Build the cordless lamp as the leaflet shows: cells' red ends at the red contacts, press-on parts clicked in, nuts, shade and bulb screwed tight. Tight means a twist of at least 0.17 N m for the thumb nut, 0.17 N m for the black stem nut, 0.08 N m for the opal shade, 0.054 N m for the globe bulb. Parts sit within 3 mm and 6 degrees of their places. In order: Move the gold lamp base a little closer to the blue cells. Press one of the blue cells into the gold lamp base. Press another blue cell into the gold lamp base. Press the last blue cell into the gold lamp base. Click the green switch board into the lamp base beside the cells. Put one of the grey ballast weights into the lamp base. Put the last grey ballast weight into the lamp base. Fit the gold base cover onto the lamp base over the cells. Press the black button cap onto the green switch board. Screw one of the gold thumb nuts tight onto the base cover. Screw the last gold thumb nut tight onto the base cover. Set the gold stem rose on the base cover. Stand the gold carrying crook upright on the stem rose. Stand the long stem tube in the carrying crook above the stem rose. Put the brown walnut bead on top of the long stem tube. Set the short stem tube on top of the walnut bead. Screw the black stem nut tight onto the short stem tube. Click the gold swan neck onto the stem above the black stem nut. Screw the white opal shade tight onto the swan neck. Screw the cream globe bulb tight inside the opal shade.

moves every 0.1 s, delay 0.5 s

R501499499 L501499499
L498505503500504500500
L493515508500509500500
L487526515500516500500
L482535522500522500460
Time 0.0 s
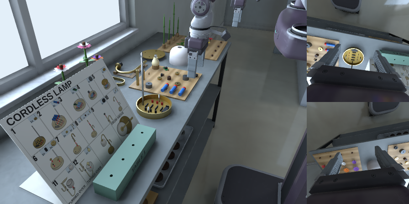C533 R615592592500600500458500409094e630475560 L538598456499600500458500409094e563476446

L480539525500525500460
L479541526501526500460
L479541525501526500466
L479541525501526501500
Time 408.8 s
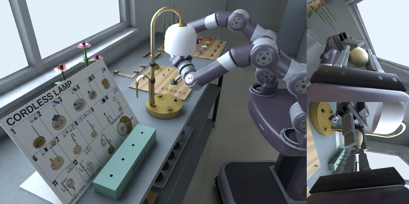C533 R518600524458506409526405482012e602576548 L522600523468474591431441459046e596578450

R502499498500500500514
hold
L501498499
hold
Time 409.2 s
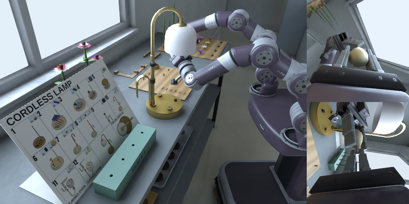C533 R518600524458506410526405481012e602576548 L522600523468474591431441459046e596578450

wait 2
R503498506 L505502489
R505497513 L508505478502500497500
R506497518 L508508478508502483500
R506497518 L506510483515504468500
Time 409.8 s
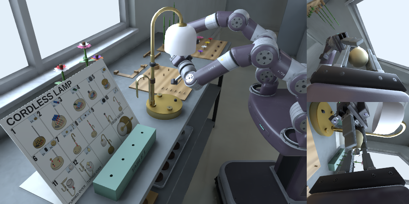C533 R518600524458506410526405482026e602576548 L522600523468474591431441459046e596578450

R505498515 L503510488519504460500
R504498510 L502510492520504458500
L502510493522504457500
R501498500 L502511493523504458500
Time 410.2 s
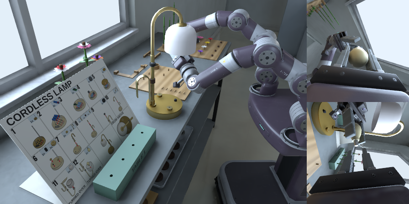C533 R519599528458506410526405482026e602576549 L524602517466474590428446457046e597577448

L502513492524504459500
L502514491525504460500
L502514490527504460500
L503512489529503461500
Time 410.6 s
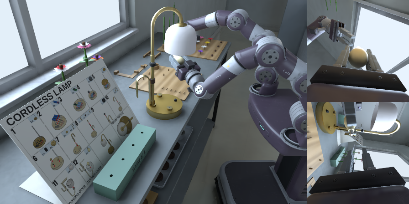C533 R521599534458506410526405481026e602577553 L525607512455472585411510456046e599576447

L504506485532503464500
L505498481534503469500
L506485475538503476500
L508473470541503482500
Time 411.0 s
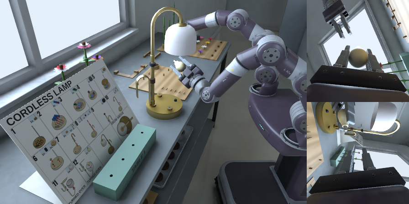C533 R521599534458506410526405482026e602577553 L526613509443474578436574478046e600575449

L510467465542504488500
L512465461542504492500
L515466458543505494500
L515469459541506497500
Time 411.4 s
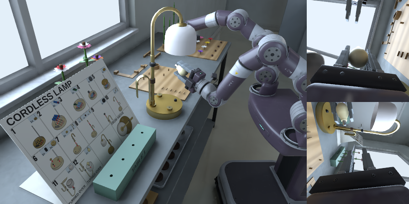C533 R521599534458506410526405482026e602577553 L528613500432467565486594532046e602574449

L498477473530505500500
L480486490519503501500
L477494500509501500500
L484497503
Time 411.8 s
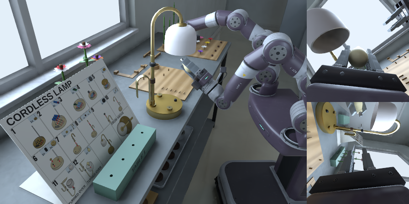C533 R521599534458506410526405482026e602577553 L533599484429444542504557582046e606572447

L493498502
hold
hold
hold
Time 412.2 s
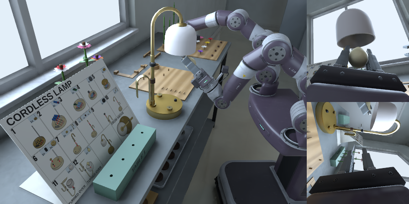C533 R521599534458506410526405482026e602577553 L527593477430433527509529595046e603574449

L500490500503500507500
L500480500506500513500
L500475500507500518500
Re499499500 L500471500508500523500e484520506
L500472499509500525500
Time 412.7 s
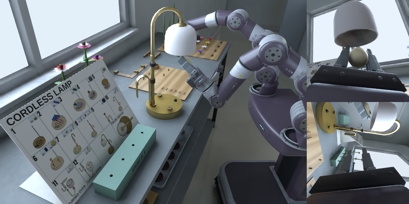C533 R521599534458506410526405482026e602577553 L525593478430434527509529595046e602575449

L501477499509500524500
L502481499509500523500
L502485499509500522500
L501490499508500521500
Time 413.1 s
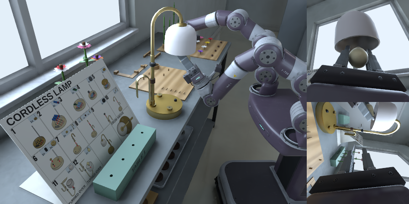C533 R521599534458506410526405482026e602577553 L525586479443421521505523597046e598578451

L501495499505500515500
L502498499503500509500
Re499500500 L502499499502500505500e497518501
hold
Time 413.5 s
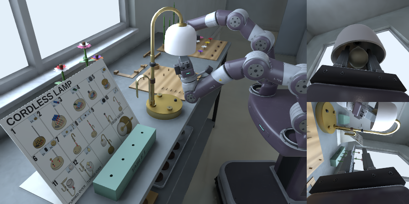C533 R521599534458506410526405481026e602576553 L525575479475404509498510599046e592594453

hold
hold
L502496497
Re499500500 L503494497e504500498
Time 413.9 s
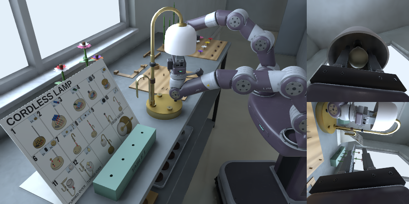C533 R521599534458506410526405481026e602576553 L525573479500400500497500600046e586610455

Re499499500 L503493498e504503498
Re499499500 L502493498e503502499
hold
hold
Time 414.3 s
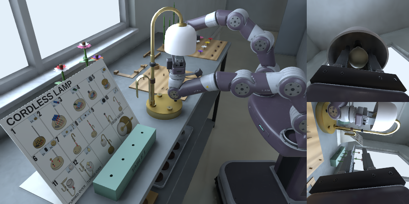C533 R521599534458506410526405482026e602576553 L525573479501400500497500600046e586611455

hold
Re499500500 L501498498500478500500e502508499
L501498498500455500500
L502498498500448500500
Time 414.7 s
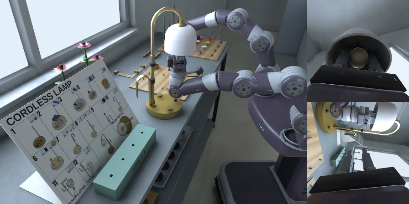C533 R521599534458506410526405482026e602576553 L526571478501400500497500600045e588611455

L502497498500448500500
L502497498500448500500
L502498498500448500500
L502498499499447500500
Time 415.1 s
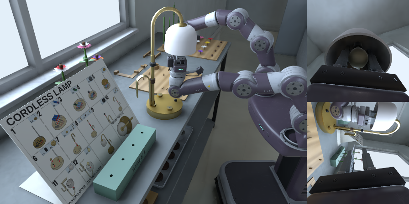C533 R521599534458506410526405482026e602575553 L526570478500400500474500597045e588613454

L502498499499447500500
L502498499500448500500
L502498499500448500500
L502498500500448500500
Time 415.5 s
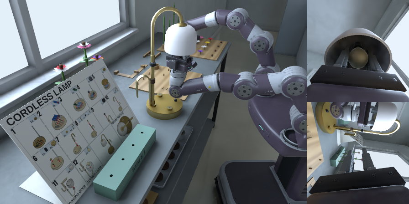C533 R521599534458506410526405482026e602575553 L526570477500400500413500549045e588613454

L501499500500448500500
L501499500499447500500
L501499500499447500500
L501499500499448501500
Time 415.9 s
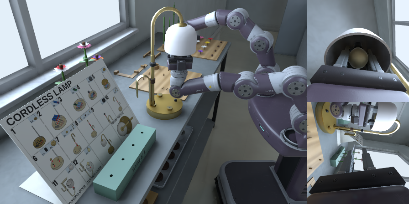C533 R521599534458506410526405482026e602575553 L526570477500400500402500481045e589612454

Re499499500 L501499500499448501500e499505500
L500499500499448501500
L500499500499447500500
L500499499500447500500
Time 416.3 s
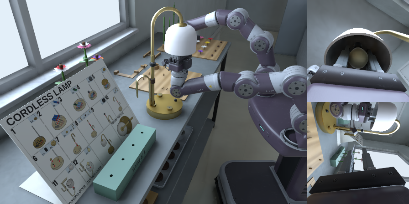C533 R521599534458506410526405482026e602575553 L527570478500400500445500416045e589612454

L500499499500448500500
L500500499499448500500
L499500499499448500500
L499500499500448500500
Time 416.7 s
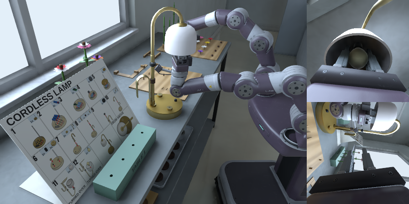C533 R521599534458506410526405482026e602575553 L527570478501400500522500402045e589613454

L499500499500447500500
L499500498500447500500
L499500498500448500500
L500500498500448500500
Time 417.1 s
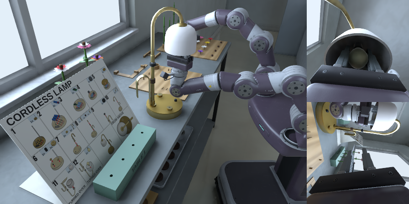C533 R521599534458506410526405482026e602575553 L527570479500400500590500457045e589612455

L500500498500451500500
L500500498500470500500
L500501498500490500500
hold
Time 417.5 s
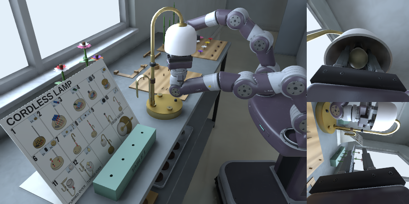C533 R521599534458506410526405482026e602575553 L526570479500400500597500525045e588613455

hold
L500501498500500500515
hold
hold
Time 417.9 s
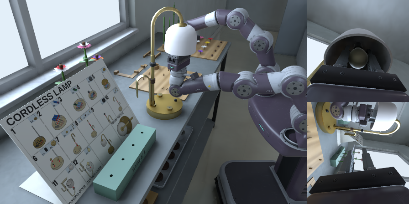C533 R521599534458506410526405482026e602575553 L526570479500400499561500579045e588612455

L502499500500504500500
L503498500500523500500
L503498500500543500500
L502499499500552500500
